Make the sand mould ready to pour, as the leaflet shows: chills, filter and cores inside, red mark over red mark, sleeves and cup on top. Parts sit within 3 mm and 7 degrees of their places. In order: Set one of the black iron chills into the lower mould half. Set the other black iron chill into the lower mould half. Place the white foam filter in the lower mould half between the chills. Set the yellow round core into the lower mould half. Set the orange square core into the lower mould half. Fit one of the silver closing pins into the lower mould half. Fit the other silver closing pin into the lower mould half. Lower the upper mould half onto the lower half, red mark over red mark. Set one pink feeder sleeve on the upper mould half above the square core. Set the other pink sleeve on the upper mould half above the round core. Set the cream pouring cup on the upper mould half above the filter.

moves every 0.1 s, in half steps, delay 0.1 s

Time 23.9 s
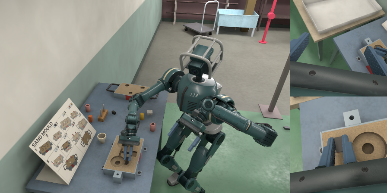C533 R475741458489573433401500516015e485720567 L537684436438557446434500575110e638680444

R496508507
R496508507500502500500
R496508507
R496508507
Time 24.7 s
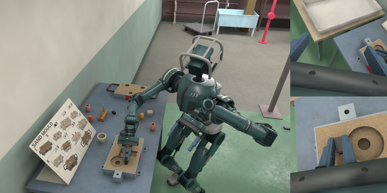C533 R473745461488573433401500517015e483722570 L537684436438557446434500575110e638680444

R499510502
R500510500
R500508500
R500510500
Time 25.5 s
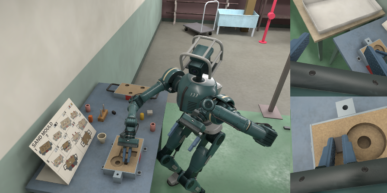C533 R473749461488573433402500517015e484724571 L537684436438557446434500575110e638680444

R500510500
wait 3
R500500500
hold
hold
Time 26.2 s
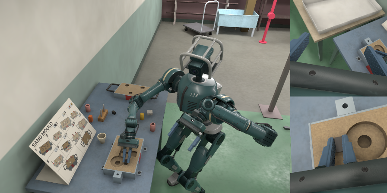C533 R473750461488573433402500517015e484725571 L537684436439557446434500575110e638680444

hold
R500500500500500500515
hold
hold
hold
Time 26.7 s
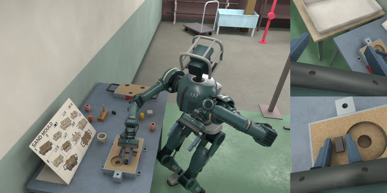C533 R473750461488573433402500517030e484725571 L537684436439557446434500575110e638680444

hold
hold
R496476507500504500500
R488454516498510499508
R476456535497522501500
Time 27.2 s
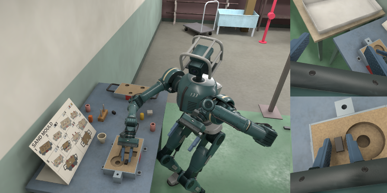C533 R472747462487573433402500519032e483725571 L537684436439557446434500575110e638680444

R465474549497532501500
R460486557496536502500
R460490557496538502500
R460492560496538502500
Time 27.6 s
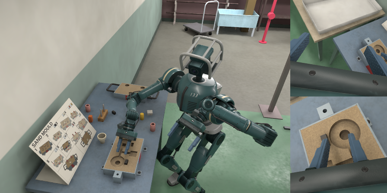C533 R465742472471571435409500541038e480724578 L537684436438557446434500575110e638680444

R460492557497538501500
R459492559497538501500
R460490560498538503500
R460490560498538503500
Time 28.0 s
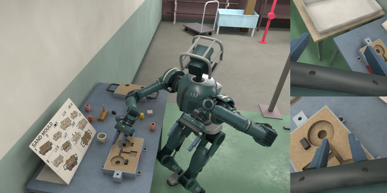C533 R457740485453569444423500564038e477725585 L537684436438557446434500575110e638680444

R460492560498538503500
R462492561498538503500
R462492561498538503500e491490523
R461490563498538503500e484472526
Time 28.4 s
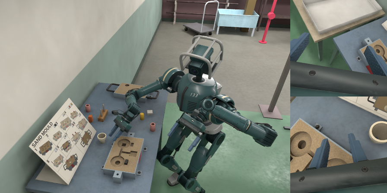C533 R449738497438566458444500583038e476725590 L537684436438557446434500575110e638680444

R464490562498538503500e481458526
R464490562500538504500e483454524
R464492562501538503500e485452521
R464492562501536503500e486452522
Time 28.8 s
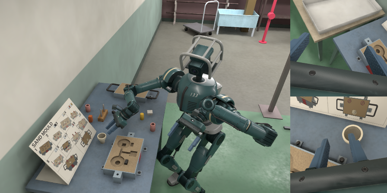C533 R441735511427564476468500595038e473718596 L537684436438557446434500575110e638680444

R464490562500536504500e488452519
R464490565500538504500e491456518
R465490563501538503500e493456515
R467490564501538503500e495452509
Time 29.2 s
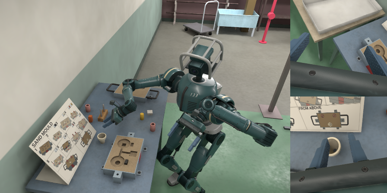C533 R433734524421561496495500600038e470709600 L537684436438557446434500575110e638680444

R467492564501538503500e496456510
R467490564501538503500e496456510
R468490563502538504500e500456504 Le500500500
R468490563502538504500e501458506
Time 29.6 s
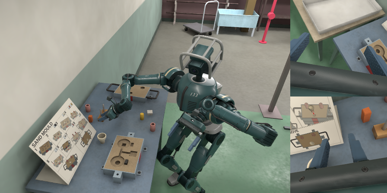C533 R426731538422559518522500598038e469699603 L537684436438557446434500575110e638679444

R470490564502538504500e502460504
R470490564502538504500e503460502
R471492562502536504500e504464498
R474492557501534503500e504470498
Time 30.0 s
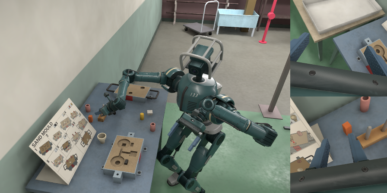C533 R419730551428557540548500588038e470691603 L537684436438557446434500575110e638680444

R478492550501530503500e504476498
R483492539502524501500e504478493
R487496529502518501500e503488492
R492498516502510501500e502492497
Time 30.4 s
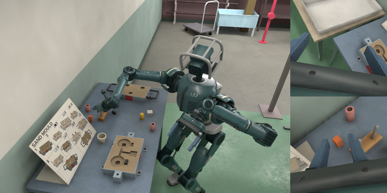C533 R415728561436555554565500576038e471685603 L537684436439557446434500575110e638680444

Re500500500
hold
hold
hold
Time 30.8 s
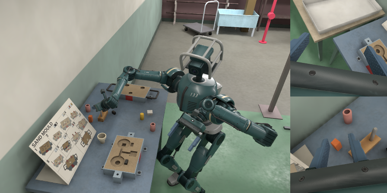C533 R414728563438554556567500574038e471684602 L537684436438557446434500575110e638680444

hold
R498500499
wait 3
B496500500
B485500500
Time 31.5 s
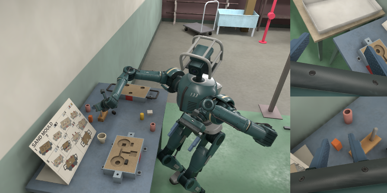C533 R414728562438554556567500574038e471685602 L537684436439557446434500575110e638680444

B469501500
R503496502 B455501500
B445502499
B442502499
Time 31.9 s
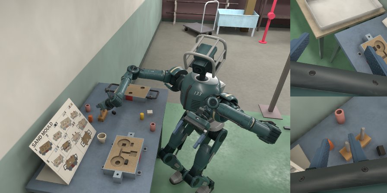C533 R423728568438554556567500574038e480685608 L546684442439557446434500575110e647680450

B445502499
B455501500
B468500500
B485500500
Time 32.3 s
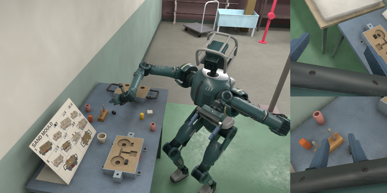C533 R443728582438554556567500574038e499685621 L565684455438557446434500575110e666680462

hold
hold
hold
hold
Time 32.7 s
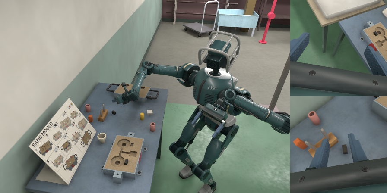C533 R445728583438554556567500574038e502685623 L568684457438557446434500575110e669680464

hold
hold
R500526500
R502552501
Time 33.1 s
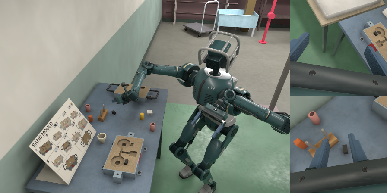C533 R445728583438554556567500574038e502685623 L568684457438557446434500575110e669680464

R502572501
R500570500
R500564500
R502548501
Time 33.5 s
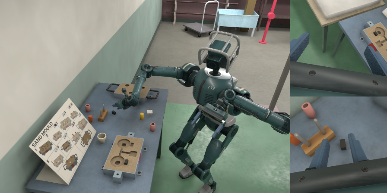C533 R446741584438554556567500574038e501691622 L568684457438557446434500575110e669680464

R502526501
R501508498
hold
hold
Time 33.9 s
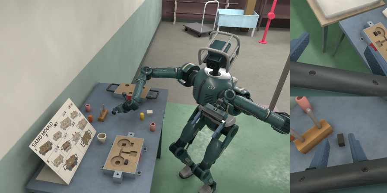C533 R446747584438554556567500574038e501694621 L568684457438557446434500575110e669680464

R488516511500502500500
R477534521498504499500
R473544525498506499500
R474542524
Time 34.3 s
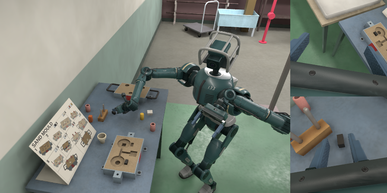C533 R444750586439555557568500573038e501696621 L568684457438557446434500575110e669680464

R480534518
R484526514
R490516508
R494510506
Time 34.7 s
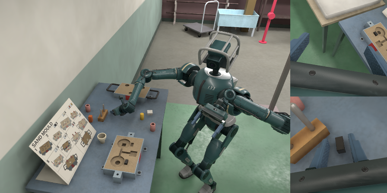C533 R439758590439555558569500572038e501700622 L568684457438557446434500575110e669680464

hold
hold
hold
R502498501502500501469
hold
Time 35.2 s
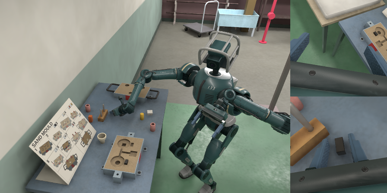C533 R438759590439555558569500572038e501701622 L568684457438557446434500575110e669680464

R501500498
hold
hold
R500500500
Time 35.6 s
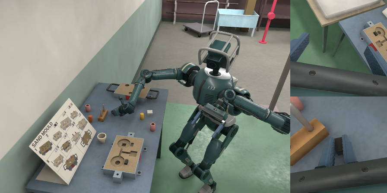C533 R439759590439554558569500572015e501701622 L568684457438557446434500575110e669680464

hold
hold
R503474492500494500500
R505450484500488500500
R511448467500478500500
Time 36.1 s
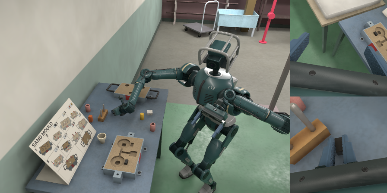C533 R439757590438554557568500574015e501700622 L568684457438557446434500575110e669680464

R516470451500468500500
R518482441500462500500e501476506
R518488441499462502500
R518488441499462502500
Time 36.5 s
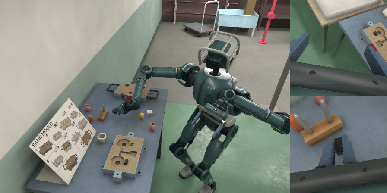C533 R442749579426554540548500588015e501694625 L568684457438557446434500575110e669680464

R520490442500462500500
R520490442500462500500
R521490440500462500500
R522490438500460500500
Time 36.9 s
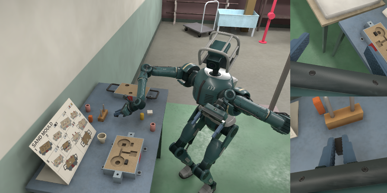C533 R446747567418554518522500598015e501691626 L568684457438557446434500575110e669680464

R522490438500460500500
R522490438500460500500e501488503
R523488439500462500500e502484501
R525488440500462500500
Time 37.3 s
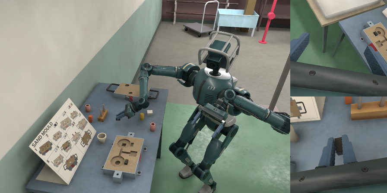C533 R450746555416554497497500600015e501690627 L568684457438557446434500575110e669680464

R525490440500462500500
R523490439499462502500
R525490440500460500500
R528490440500460500500e501492498
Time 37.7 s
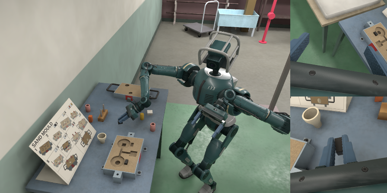C533 R456743541421554472467500594015e501688627 L568684457438557446434500575110e669680464

R526488439498462499500e501490494
R528490440498462499500e501492494
R527490441500460500500e501492494
R529490442500460500500
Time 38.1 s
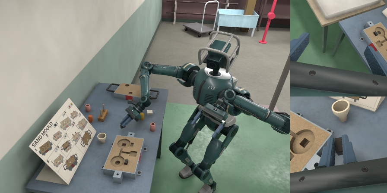C533 R462741528432555451441500581015e502687626 L568684457438557446434500575110e669680464

R529488442500462500500
R529488442500462500500
R529488442499462502500e504486479
R531490442500460500500e507478474
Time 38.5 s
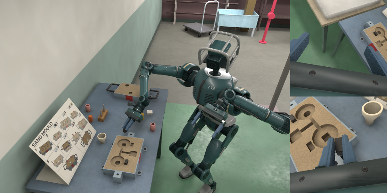C533 R468739516449555434421500561015e502685624 L568684457438557446434500575110e669680464

R532490445500460500500e509472466
R530492448500464500500
R528492451500466500500e517464457
R525498459501470498500e518468455
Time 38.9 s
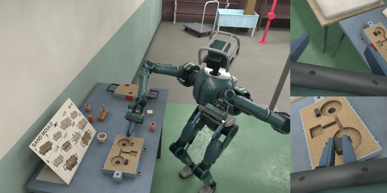C533 R474737504468555423407500538015e504680617 L568684457438557446434500575110e669679464

R520498468500478500500e513484468
R515500472499482502500e496526488
R514506478498484499500e483558504
R508522486498486499500e482566506
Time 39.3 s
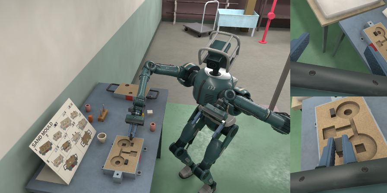C533 R478737497481555418403500523015e506678610 L568684457438557446434500575110e669680464

R505530491500490500500e490550501
R503522495e497526498
Re500506500
hold
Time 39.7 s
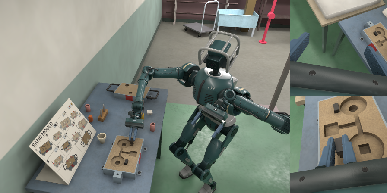C533 R479742496486555418401500517015e504688610 L568684457438557446434500575110e669680464

hold
R500502500
R500506500
R498510499
R497510501499502502500
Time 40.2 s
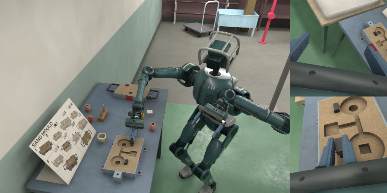C533 R479742496486555417401500517015e504688610 L568684457438557446434500575110e669680464

R500510500
R500510500
R498512499
R497512501
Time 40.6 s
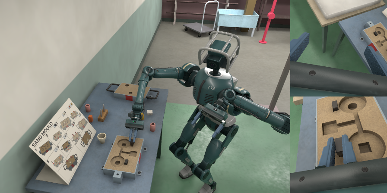C533 R479744495485554417402499518015e504688609 L568684457438557446434500575110e669680464

R500510500
R500510500
R500512500
R500512500
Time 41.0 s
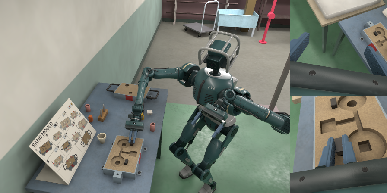C533 R479747495485554417402500518015e504690609 L568684457438557446434500575110e669680464

R500510500
R500510500
R500510500
hold
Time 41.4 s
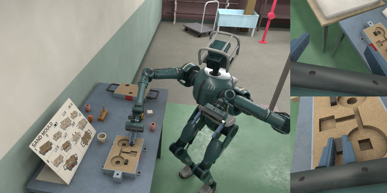C533 R479749495485554417402499518015e504691609 L568684457438557446434500575110e669680464

hold
R500504500500500500515
hold
hold
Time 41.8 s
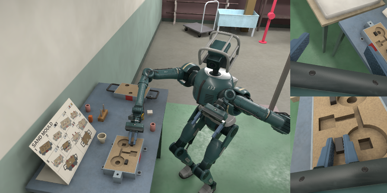C533 R479750496485554417402500518024e504691608 L568684457438557446434500575110e669680464

hold
hold
hold
R501474510
R506452525500500500532
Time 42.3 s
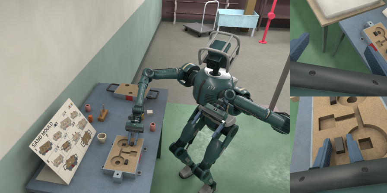C533 R479750496485554417402500518030e504691608 L568684457438557446434500575110e669680464

R515454556500498500500
R525478586503494499500e491472591
R528492602503494499500e488506615
R530496608501494498500
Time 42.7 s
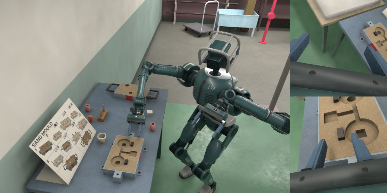C533 R482742509487555417401500516053e503683619 L568684457438557446434500575110e669680464

R531498606500494500500e504516615
R532500604502492501500e512522613
R532500604503492499500
R531500606503494499500
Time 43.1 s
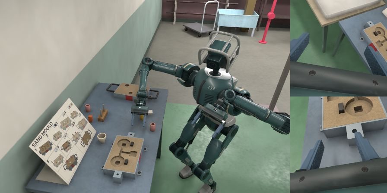C533 R488742531490555417401499512062e503686644 L568684457438557446434500575110e669680464

R531498606503494499500
R531500606501492498500
R531500606501492498500
R531500606503492499500
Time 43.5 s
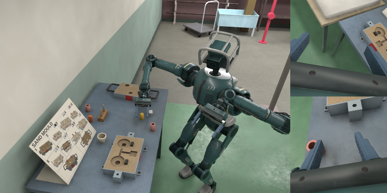C533 R494741553494556418400500508062e511691667 L568684457438557446434500575110e669680464

R531498606502492501500
R529498605502492501500
R528500607503494499500
R529502605501494498500
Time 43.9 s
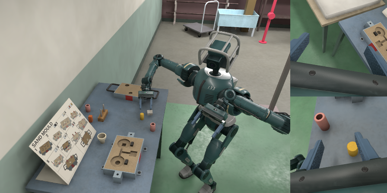C533 R500741575497557418400499503062e527698687 L568684457438557446434500575110e669680464

R527508597501494498500e596536555
R522516582502494501500e583534540
R515526559502494501500e560526525
R510532537
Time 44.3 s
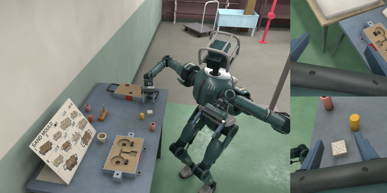C533 R506743594500558418400499500062e547706700 L568684457438557446434500575110e669680464

R504522517501498498500
R501510506
hold
hold
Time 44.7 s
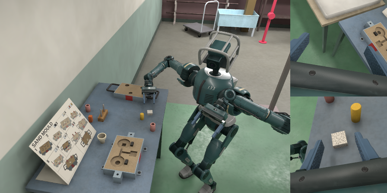C533 R507747597501558419400500499062e551708701 L568684457438557446434500575110e669680464

R501518487500498500500
R505534473
R506544464500498500500
R505544465500498500500
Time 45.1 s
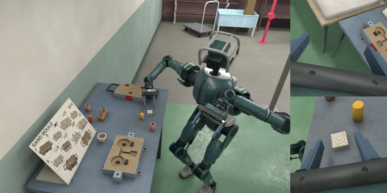C533 R507751594502558419400500497062e548706700 L568684457438557446434500575110e669680464

R502538471
R499528478
R498516487
R501508494
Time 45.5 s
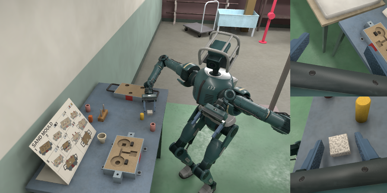C533 R508759588503558419400500496062e540704696 L568684457438557446434500575110e669680464

hold
hold
R498500499
hold
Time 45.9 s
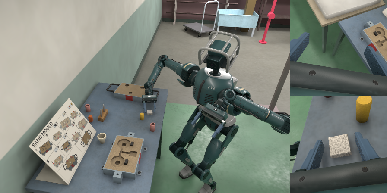C533 R508759587503558419400500497062e538703696 L568684457438557446434500575110e669680464

R500500500500500500466
R500500500
hold
hold
